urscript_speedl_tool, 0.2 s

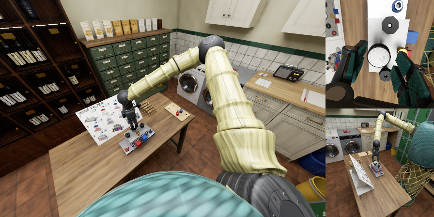R -213 616 479, -1 100 0, 48 0 -88, 55. Base. Camera 811, 0 70 71, 100 0 0

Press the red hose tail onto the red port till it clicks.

speedl(in_tool([0.150, -0.015, -0.060, 0.00, 0.02, -0.10]), a=5)
rq_move(131)
set_base([0.000, 0.000, 0.00])
